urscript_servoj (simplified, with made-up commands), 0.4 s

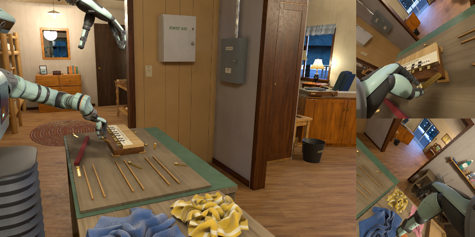R joints 28 133 3 92 155 -91 39, 379 -412 521, 0 0 -100, 100 0 0, 81, tips 13 -10 103, 18 89 104, 3 90 105. L joints 58 46 -59 120 93 -146 167, 449 164 110, 1 -1 -100, -79 -61 0, 1, tips 12 -30 105, 13 -50 106, 5 -37 57. Torso joints 287. Base. Camera 258 -1178 506, 39 89 -23, 92 -40 1
right: servoj([0.4814, 2.3132, 0.0557, 1.6120, 2.6980, -1.5852, 0.6825])
right: rq_move(0)
right: set_thumb([0.013, -0.010, 0.103])
right: set_index([0.018, 0.089, 0.104])
right: set_middle([0.003, 0.090, 0.105])
left: servoj([1.0078, 0.7954, -1.0240, 2.1013, 1.6172, -2.5501, 2.9138])
left: rq_move(251)
left: set_thumb([0.012, -0.030, 0.105])
left: set_index([0.013, -0.050, 0.106])
left: set_middle([0.005, -0.037, 0.057])
set_torso([0.287])
set_base([0.000, 0.000, 0.0000])

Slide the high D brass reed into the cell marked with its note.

right: servoj([0.4894, 2.3123, 0.0491, 1.6156, 2.6979, -1.5857, 0.6834])
left: servoj([1.8714, 0.8063, -2.0322, 2.0423, 1.6591, -1.6407, 3.0230])
left: rq_move(255)
left: set_thumb([0.013, -0.035, 0.103])
left: set_index([0.014, -0.044, 0.104])
left: set_middle([0.005, -0.037, 0.058])
set_base([0.000, 0.000, 0.0005])
